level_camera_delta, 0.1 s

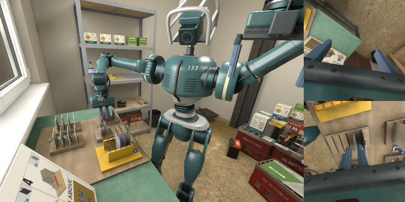R -240 357 654, 2 100 2, -86 3 -51, 15. L 245 44 295, 0 100 0, 80 0 -59, 110. Base. Camera 1350, 2 36 93, 100 -5 0

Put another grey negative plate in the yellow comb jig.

R500530500500500500500 L500500500 B500500500
